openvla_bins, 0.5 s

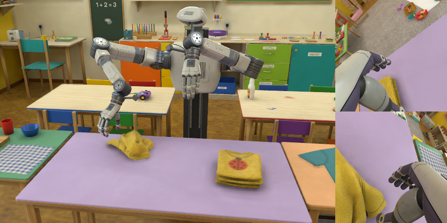R -274 97 1601, 0 93 37, -59 30 -75, 65, tips 15 7 125, 21 87 126, 4 87 125, -12 88 122, -28 89 109. L 82 -83 1374, 1 93 37, 13 -36 92, 96, tips 15 12 123, 21 -106 124, 4 -106 125, -13 -107 122, -28 -104 102. Camera 752, -1 -93 -37

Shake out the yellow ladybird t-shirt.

129 162 140 127 124 126 172 128 128 128 128 128 128 128 128 128 128 128 128 128 128 128 128 128 128 128 128 128 255 128 128 128 128 128 128 128 128 128 128 128 128 128 128 128
